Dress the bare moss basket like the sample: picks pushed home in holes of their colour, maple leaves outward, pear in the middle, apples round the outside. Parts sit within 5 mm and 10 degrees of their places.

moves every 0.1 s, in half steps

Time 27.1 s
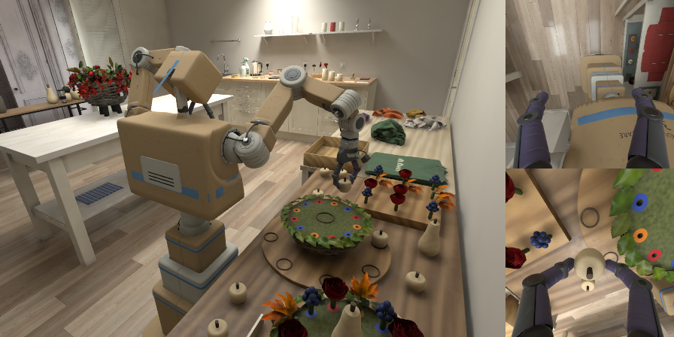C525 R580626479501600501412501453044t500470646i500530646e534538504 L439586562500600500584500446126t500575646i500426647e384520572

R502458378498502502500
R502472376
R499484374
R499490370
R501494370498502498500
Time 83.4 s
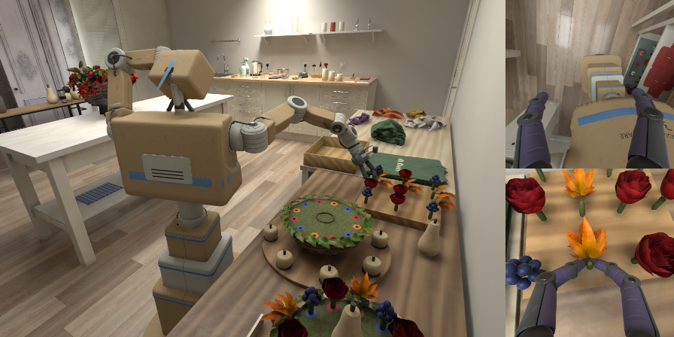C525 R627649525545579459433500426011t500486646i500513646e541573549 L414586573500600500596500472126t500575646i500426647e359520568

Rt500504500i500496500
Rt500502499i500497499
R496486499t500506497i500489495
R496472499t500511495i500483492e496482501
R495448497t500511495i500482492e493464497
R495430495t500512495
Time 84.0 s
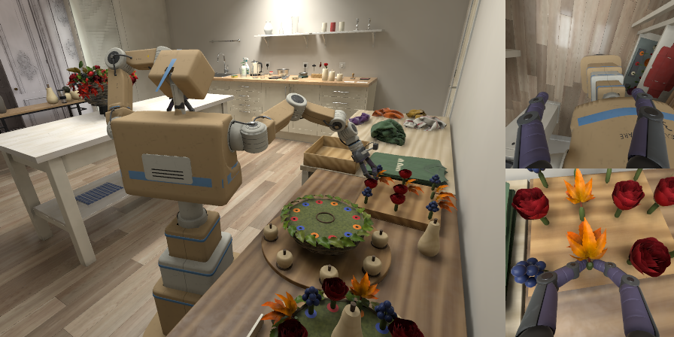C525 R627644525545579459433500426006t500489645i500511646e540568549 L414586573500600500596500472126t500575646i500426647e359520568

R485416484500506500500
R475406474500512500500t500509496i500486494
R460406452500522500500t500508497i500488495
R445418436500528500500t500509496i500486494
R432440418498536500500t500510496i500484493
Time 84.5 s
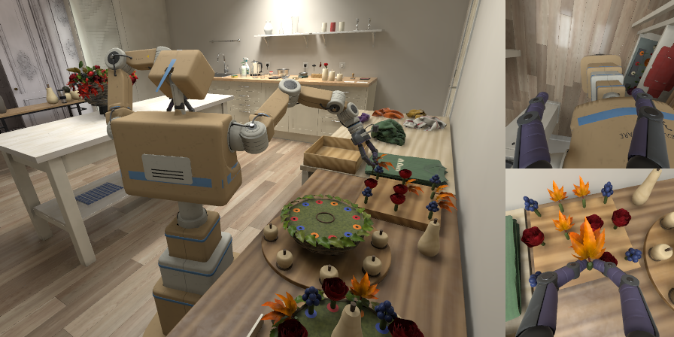C525 R619622515539579453423501436005t500489645i500511646e533553548 L414586573500600500596500472126t500575646i500426647e359520568

R424462407498540500500t500511495i500483492
R419478402498544500500
R416486398498546500500e488476492
R416488398498546500500
R414488395500546502500
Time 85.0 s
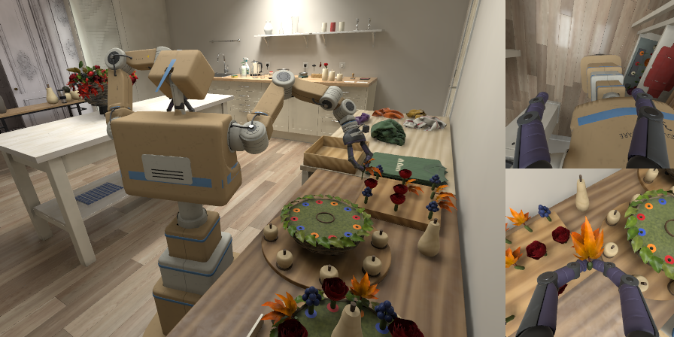C525 R598616490519579442405501470004t500490645i500510645e528546546 L414586573500600500596500472126t500575646i500426647e359520568

R416488396500546502500
R416490396498546500500
R416492394498546500500
R416494394498544500500
R416500396498544500500e540492461
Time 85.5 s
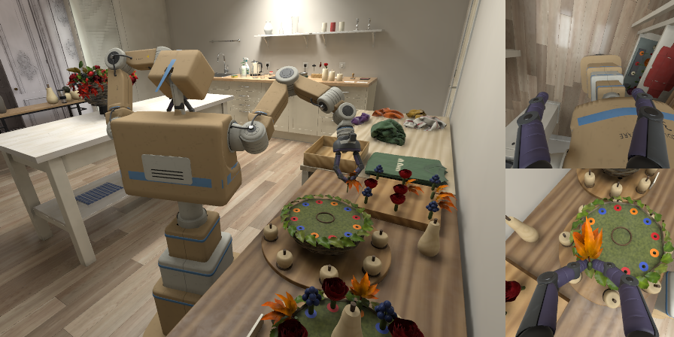C525 R575614462494579439401500510003t500490645i500510645e534542540 L414586573500600500596500472126t500575646i500426647e359520568

R416504396498544502500e549492451
R416506394498544502500
R418506396498544500500
R420508400498544500500
R421510402498542500500
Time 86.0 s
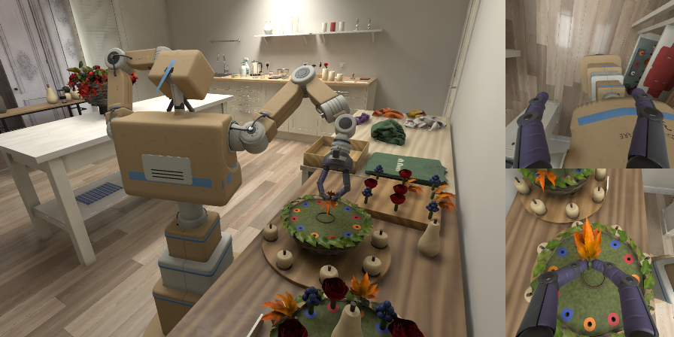C525 R553617435470579447413500549003t500490645i500509645e549541522 L414586573500600500596500472126t500575646i500426647e359520568

R434512418498534500500
R449514436498526500500
R469514463498514500500e519506456
R485512484498506500500
R493506495
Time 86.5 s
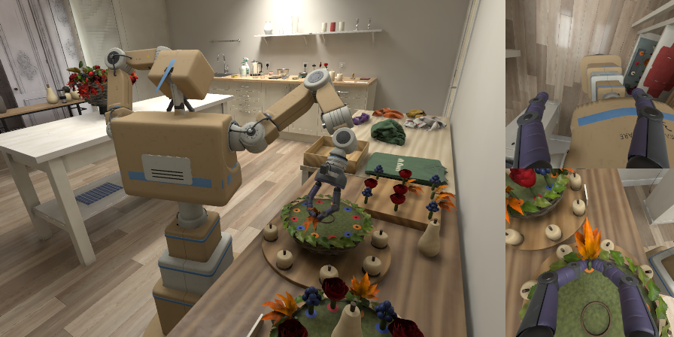C525 R541621421459579454425500566002t500490645i500509645e557543507 L414586573500600500596500472126t500575646i500426647e359520568

hold
hold
hold
hold
R497504494500502500500
R495510493500506500500
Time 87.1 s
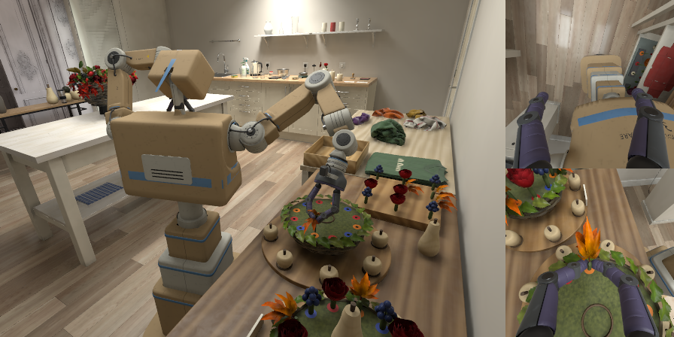C525 R541622421458578454426500567002t500490645i500509645e557543506 L414586573500600500596500472126t500575646i500426647e359520568

R495514495
R495514497502502498500
R496508499
hold
hold
hold
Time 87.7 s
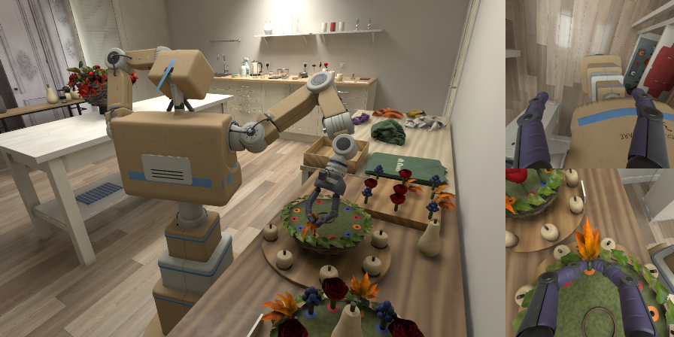C525 R540625420458579455427500568002t500490645i500509645e558544504 L414586573500600500596500472126t500575646i500426647e359520568

R500514500
R500530500500502500500
R498534498
R498530498
R496522499
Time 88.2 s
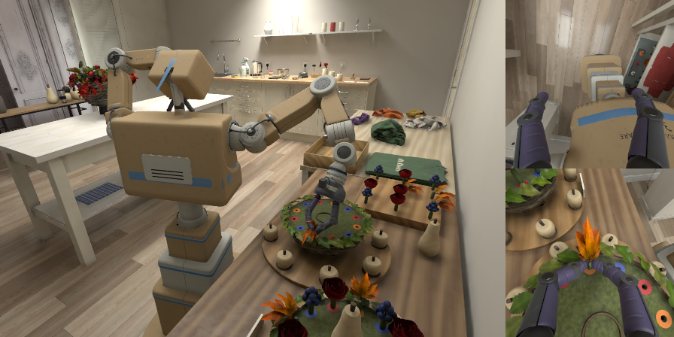C525 R541631420457579455428500569001t500491644i500509645e561548502 L414586573500600500596500472126t500575646i500426647e359520568

R498516498
R498514498
Ri500486495
hold
Ri500485494
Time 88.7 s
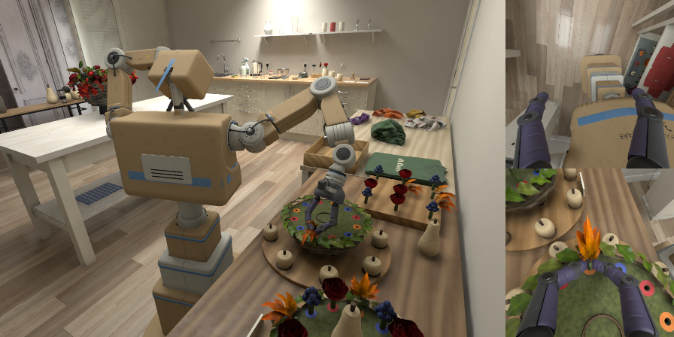C525 R540632420458579455428500569001t500492644i500509644e561548501 L414586573500600500596500472126t500575646i500426647e359520568

hold
R500498500
R500490502
R500490500
hold
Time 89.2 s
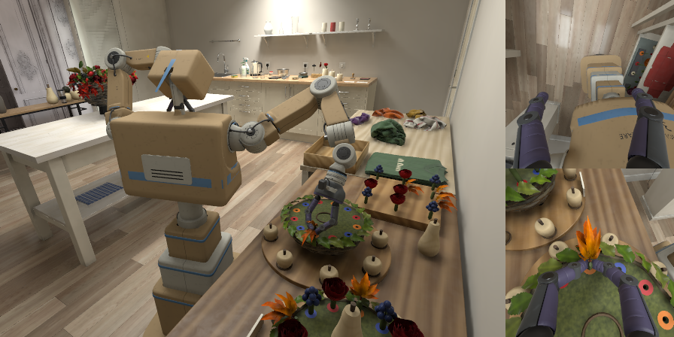C525 R540632420458579456428500569002t500491644i500509645e561548502 L414586573500600500596500472126t500575646i500426647e359520568

hold
hold
Rt500507497i500488494
Rt500502499i500496498
Rt500499500i500501500
Rt500497500i500503500
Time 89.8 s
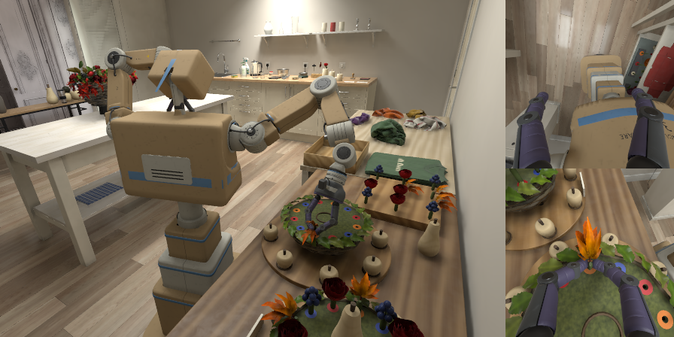C525 R541631420458579456427500569005t500490645i500511646e561548502 L414586573500600500596500472126t500575646i500426647e359520568

Rt500496500i500504500
hold
hold
Rt500498500i500502500
R498496500t500497501i500502501
R503492504
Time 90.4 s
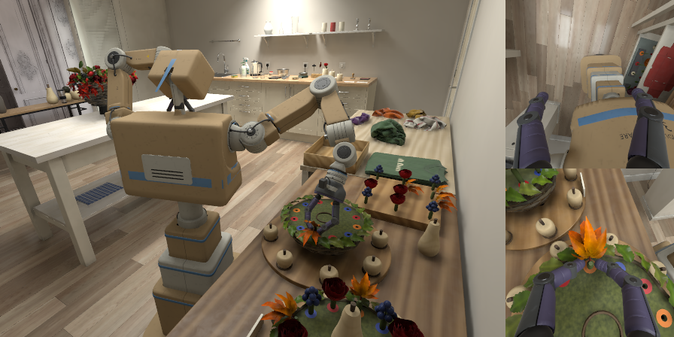C525 R541631421458579455427500569015t500484645i500515646e560547502 L414586573500600500596500472126t500575646i500426647e359520568

R508488511t500495501i500504501
R518484523500496500500i500504500
R528480534498492500500
R539482550498478502500i500502500
R546486567496464503500
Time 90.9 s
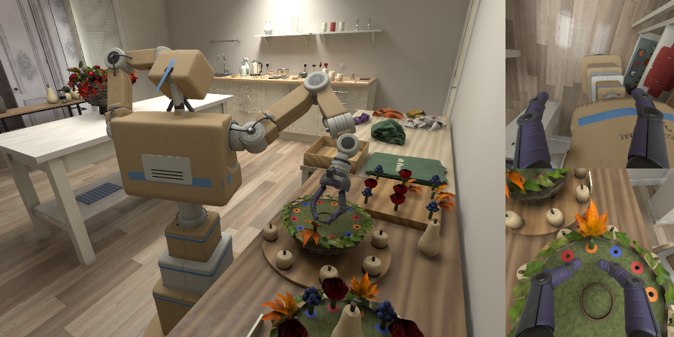C525 R549627430463578449420500559023t500480646i500519646e557545512 L414586573500600500596500472126t500575646i500426647e359520568

R554492578496450503500e450498600
R557496586494442503500e439504599
R557498586494438503500e433510598
R557500588494436501500e426514593
R557500588494436501500e422516582
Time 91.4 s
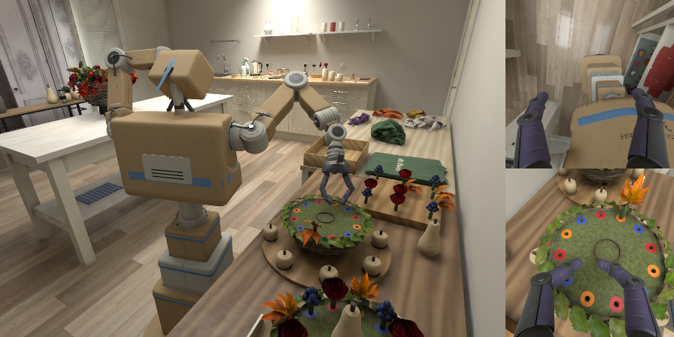C525 R566627453494573432400500508023t500480646i500520646e540547538 L414586573500600500596500472126t500575646i500426647e359520568

R557500588494436499500e422518568
R557504584494436499500e428520557
R557510584494436499500e437524547
R556520582495438497500
R559530584495436495500
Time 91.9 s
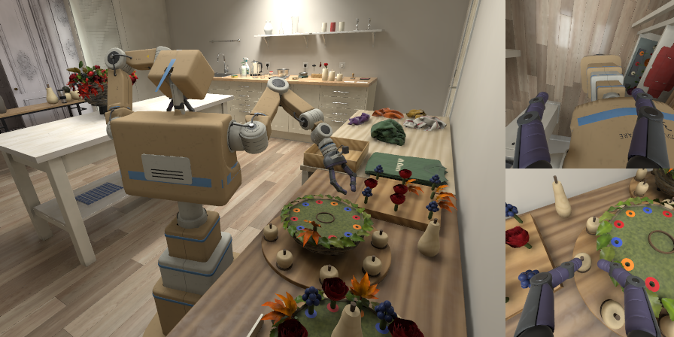C525 R583631477535569436413500451023t500480646i500520646e522554553 L414586573500600500596500472126t500575646i500426647e359520568

R558538580495438495500
R555542576495440495500
R547548565497448494500e493554517
R537550553499458496500e502552512
R523540529502474498500
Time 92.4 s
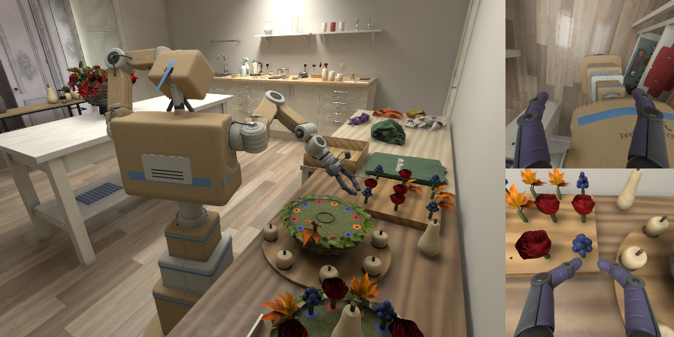C525 R596643495563565457444499417023t500480646i500520646e518568560 L414586573500600500596500472126t500575646i500426647e359520568

R510528512502486498500
R503512504
hold
hold
hold
R507500491
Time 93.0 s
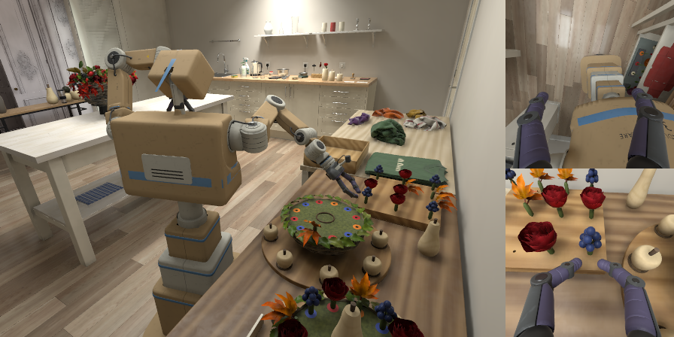C525 R597646496565564459447500415023t500480646i500520646e519573560 L414586573500600500596500472126t500575646i500426647e359520568

R518506485
R527510481
R529512481t500505500i500495500
R523510482
R516506487t500505500
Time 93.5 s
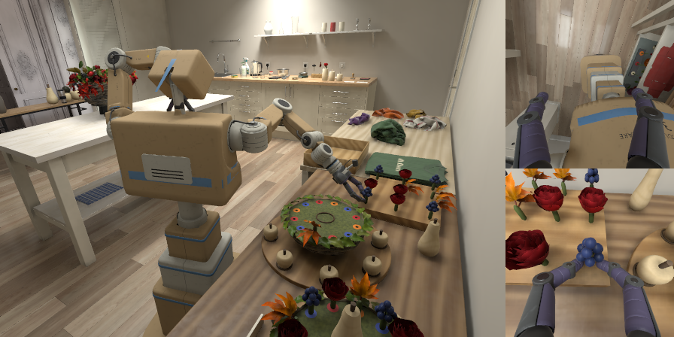C525 R604649492565565459447500415017t500483646i500517647e526576558 L414586573500600500596500472126t500575646i500426647e359520568

R507500493t500505500i500495500
Rt500505500i500495500
Rt500505500i500495500
Rt500502499i500497499
R498494500t500506497i500489495
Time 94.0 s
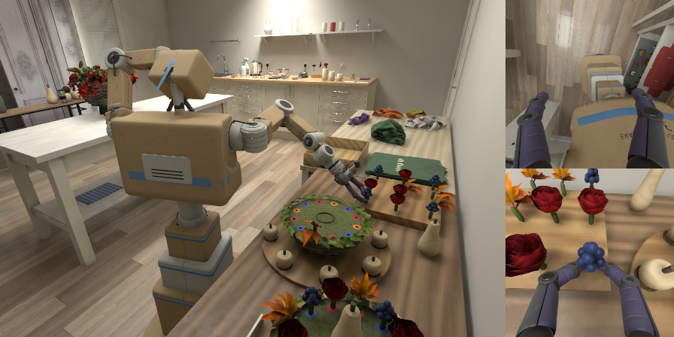C525 R605650491565564459447500415009t500488647i500513647e528577557 L414586573500600500596500472126t500575646i500426647e359520568

R498486498t500511494i500482491
R498472498t500512494i500481491
R498450498t500512495
R493434493500504500500e487438496
R478428479500514500500e483434493
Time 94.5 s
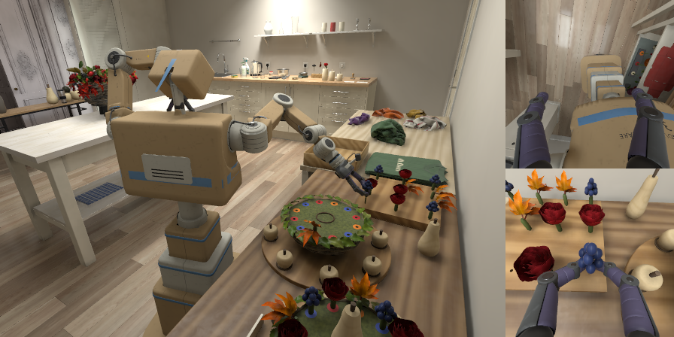C525 R605641491564565459446500416005t500490645i500511646e527568557 L414586573500600500596500472126t500575646i500426647e359520568

R461428462500528500500e475438494
R444430442500542500500e473446494
R429432429500554500500e476454492
R420436422498562500500e482460491
R417440418498564500500
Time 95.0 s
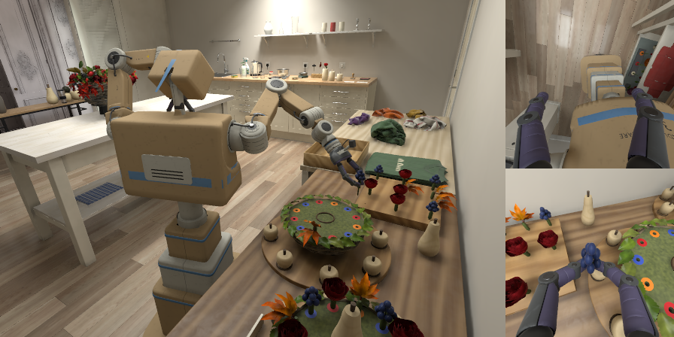C525 R589623475543565437418500443003t500491645i500510645e521554554 L414586573500600500596500472126t500575646i500426647e359520568

R416452419498564500500
R409468418500566500500
R405484416498570500500e540490475
R405496416498570500500
R403504417498568500500
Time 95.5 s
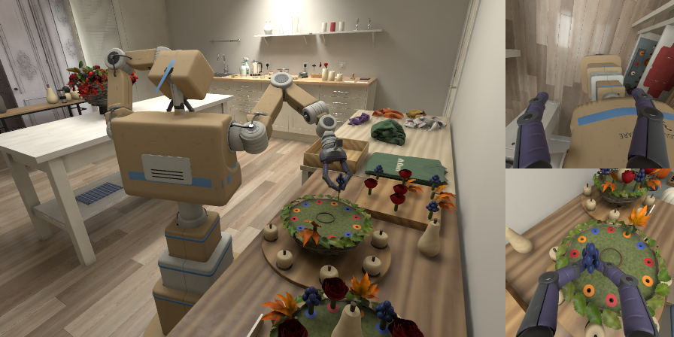C525 R564617454500565424400500500002t500491645i500509645e529548547 L414586573500600500596500472126t500575646i500426647e359520568

R399506417498570500500
R400506421500568500500
R403506427500564500500e578496422
R415508439498554502500e566500424
R434510454498542502500
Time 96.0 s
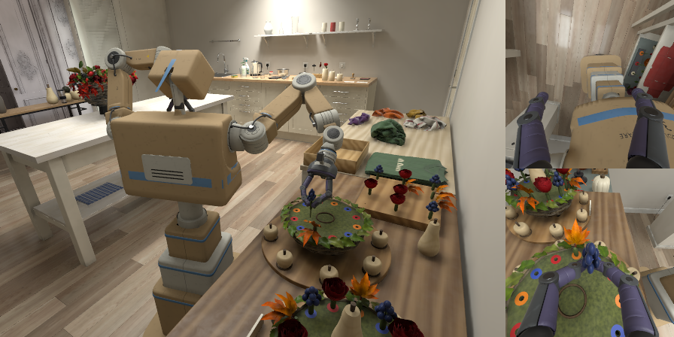C525 R538619435457565437417500556002t500491645i500509645e549548529 L414586573500600500596500472126t500575646i500426647e359520568

R457510471500526500500
R479508485500512500500
R491504495
hold
hold
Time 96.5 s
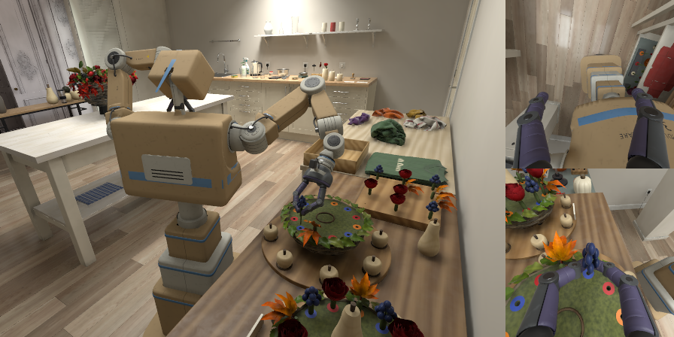C525 R532621431449564443425500566002t500491645i500509645e555550522 L414586573500600500596500472126t500575646i500426647e359520568

hold
hold
hold
R500498498
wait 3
R495506497
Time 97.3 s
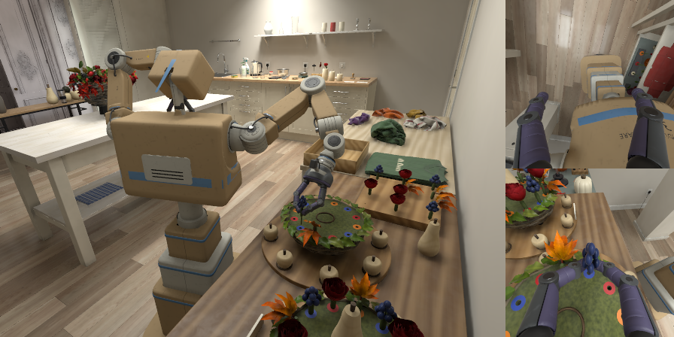C525 R532621431449564442425500566002t500491645i500509645e555550522 L414586573500600500596500472126t500575646i500426647e359520568

R495512495
R495514495
R497512496
R498508498
R498502498
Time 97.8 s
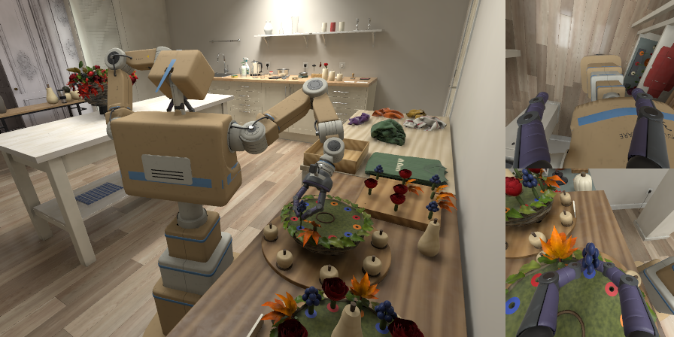C525 R532625430449564442425499566002t500491645i500509645e556552521 L414586573500600500596500472126t500575646i500426647e359520568

hold
hold
R498512498
R498528498
R498534498
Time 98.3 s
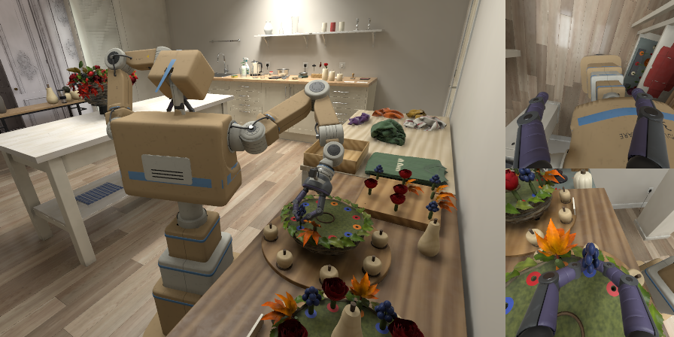C525 R532629430449564442425499566002t500491645i500509645e558553519 L414586573500600500596500472126t500575646i500426647e359520568

R498530498
R496524499
R496516499
R498514498
hold
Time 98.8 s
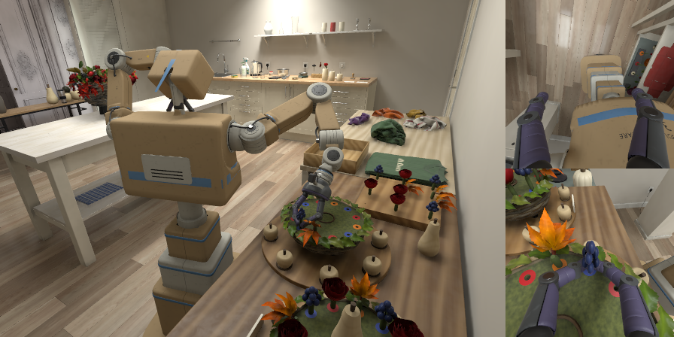C525 R532633430449564442425500566001t500491645i500509644e560556518 L414586573500600500596500472126t500575646i500426647e359520568

hold
hold
R500500498
R500492500
R500492500
hold
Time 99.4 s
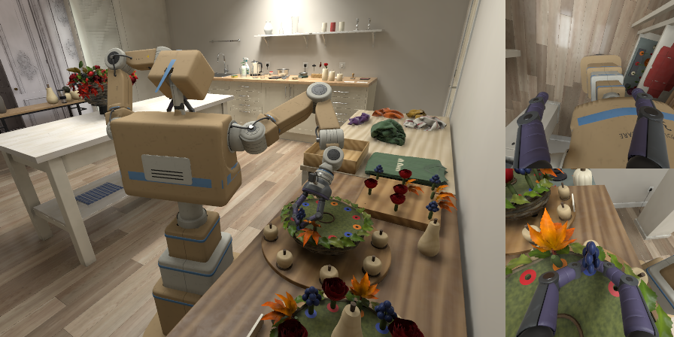C525 R532632430449564443425499566002t500491645i500509645e559555518 L414586573500600500596500472126t500575646i500426647e359520568

hold
Rt500508497i500488495
Rt500503499i500496499
Rt500499500i500501500
Rt500497500i500503500
Rt500495499i500504499
hold
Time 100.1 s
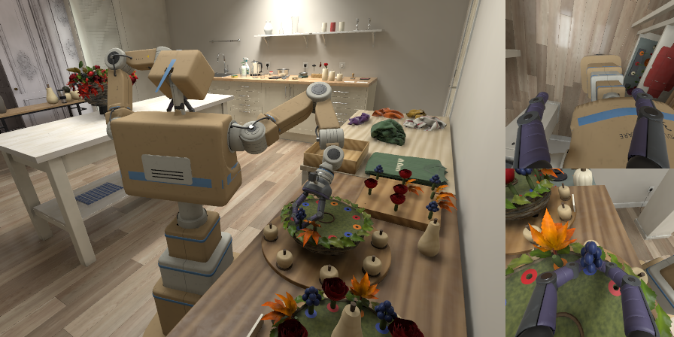C525 R532632430449564442425500566010t500487645i500513645e559555519 L414586573500600500596500472126t500575646i500426647e359520568

hold
Ri500501500
Rt500498501i500502501
R503494504t500498501i500502501
R508490511t500498501i500503501
R517486519i500502501
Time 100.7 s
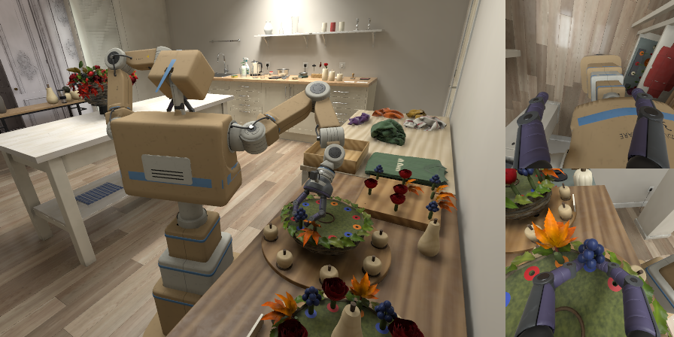C525 R534631432449564442425500566017t500483646i500516646e558554520 L414586573500600500596500472126t500575646i500426647e359520568

R527484528500496500500t500496501i500504501
R542484536502484498500t500497500
R557486539502472498500e461482547
R570490541504460497500t500499500
R582496543506450497500
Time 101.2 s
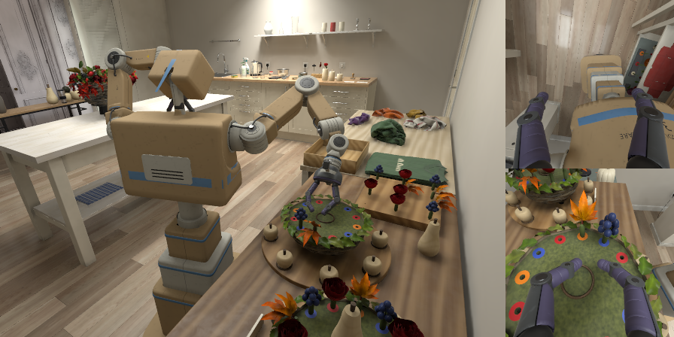C525 R549628442465566433411500546023t500480646i500519647e550551531 L414586573500600500596500472126t500575646i500426647e359520568

R580498539506448497500
R571498535504454499500
R548496522502468500500
R526496512502480500500
R511498506502490498500
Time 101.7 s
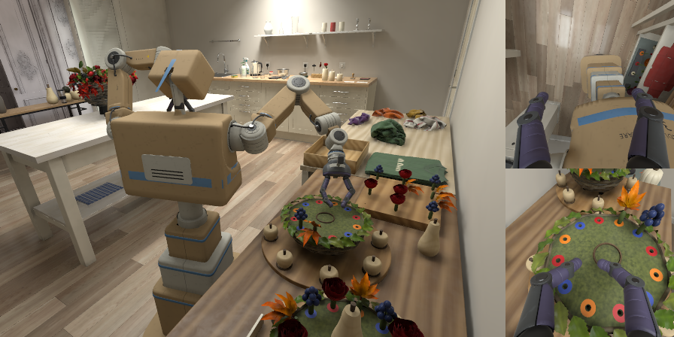C525 R564628449488568428401499516024t500480646i500520647e542551539 L414586573500600500596500472126t500575646i500426647e359520568

hold
hold
hold
B502500498
B507500492
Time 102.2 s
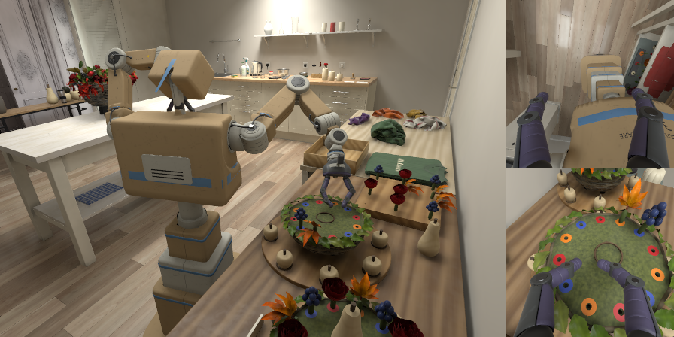C525 R564628449488568428401500516024t500480646i500520647e542551540 L415586573500600500596500472126t500575646i500426647e359520568

B514500483
B521499474
B528499465
B535498458
B540498452
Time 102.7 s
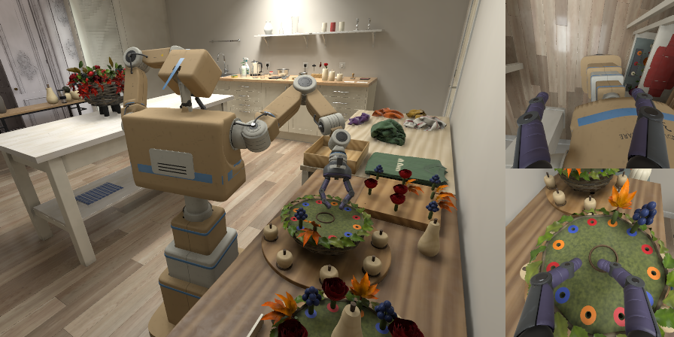C525 R562628447480568430404500528024t500480646i500520647e549551539 L428586588500600500592500460126t500575646i500426647e371520587

B542498448
B546497444
B546497444
B547497443
B546497443
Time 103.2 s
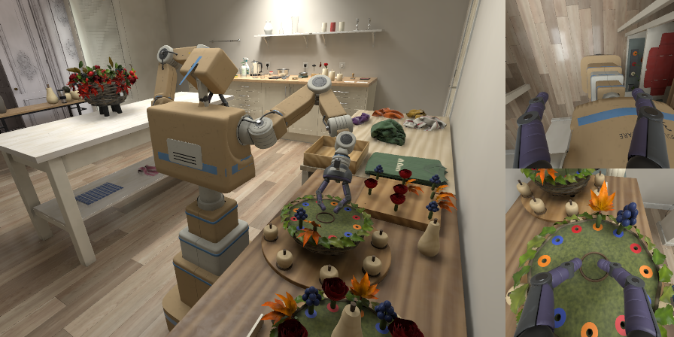C525 R556628443465568435412500547024t500480646i500520647e563551536 L455586609500600500582500442126t500575646i500426647e398520619

B544498447
B539498452
B535498457
B529499465
B524499472
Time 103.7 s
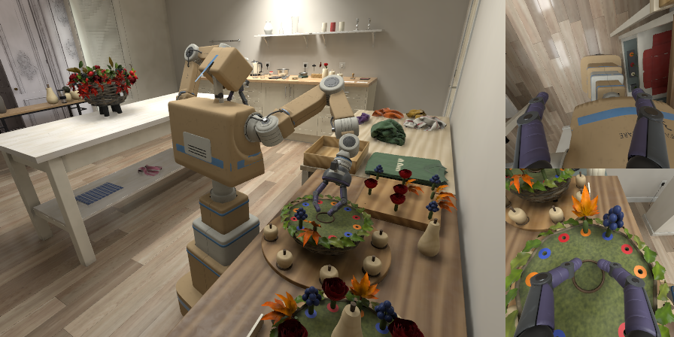C525 R552628440455568442421500561024t500480646i500520647e574551531 L479586621500600500571500430126t500575646i500426647e425520641

B515499481
R496496499 B508500490
hold
hold
hold
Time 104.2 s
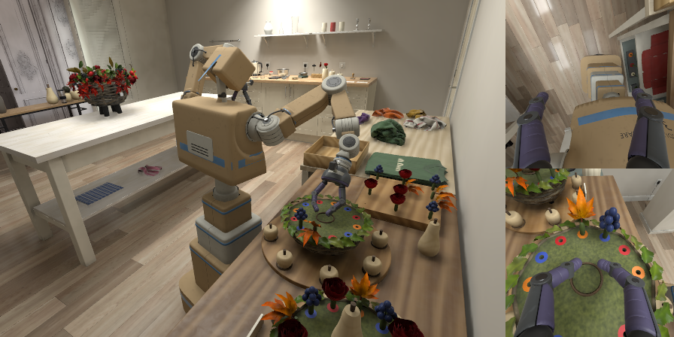C525 R550628440454568443422500563024t500480646i500520647e576551530 L482586622500600500569500428126t500575646i500426647e431520645

hold
R511496504500492500500
R524496508502484500500
R545494517504470499500
R567494525504454497500
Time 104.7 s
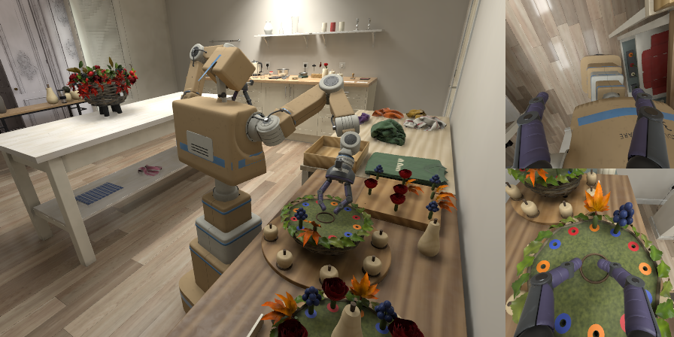C525 R559628443464569437413499549024t500480646i500520647e575550534 L482586622500600500569500428126t500575646i500426647e432520645

R581494533504444497500
R585494538506440497500e465486548
R586494540508440497500e466482540
R586496542508438499500e469484532
R583502545506438499500e476490524
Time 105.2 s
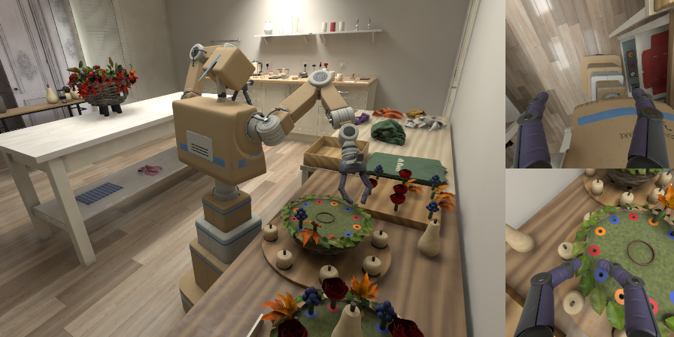C525 R583627453503573432400499495024t500480646i500520647e566547546 L482586622500600500569500428126t500575646i500426647e432520645

R581506549506440499500e481490517
R578510554506440501500e488492510
R576514554506438501500e493492505
R577518560506436501500e497494496
R573518561506440501500e502494489
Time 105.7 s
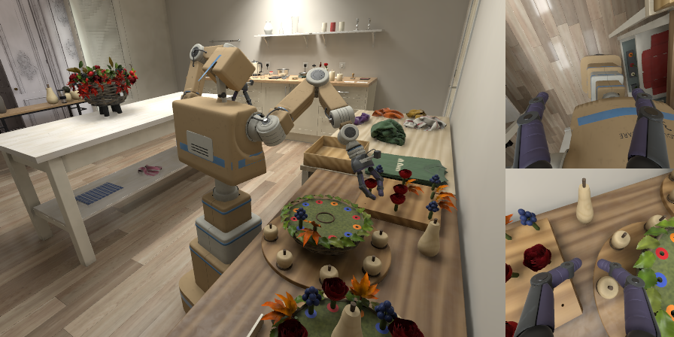C525 R606632469536577447418499443024t500480646i500520647e563546548 L482586622500600500569500428126t500575646i500426647e432520645

R569520563504440501500e508494485
R561524561504444501500
R547534549504456501500
R530544532502472502500
R513540516502486502500
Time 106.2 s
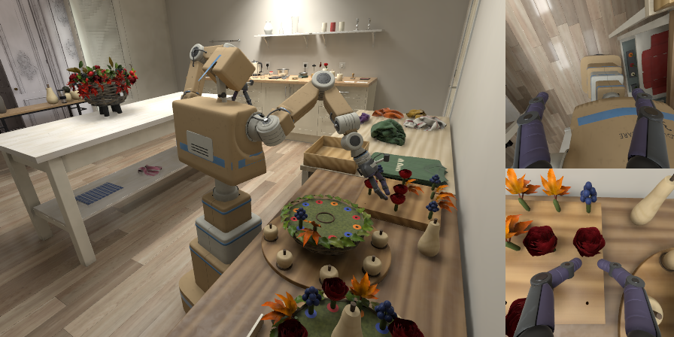C525 R620642482552579466446499416024t500480646i500520647e568548545 L482586622500600500569500428126t500575646i500426647e432520645

R501530506
R496514501
hold
hold
R498496498
R500496498
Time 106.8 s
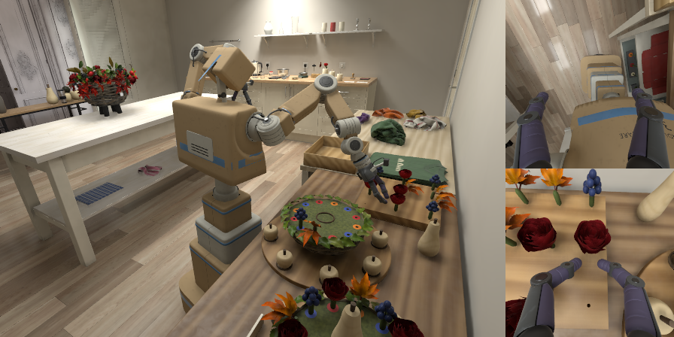C525 R620645482552579467447500415024t500480646i500520647e570551544 L482586622500600500569500428126t500575646i500426647e432520645

R507502493
R516508485
R527514479
R531516479t500505500i500495500
R525512482e519516479
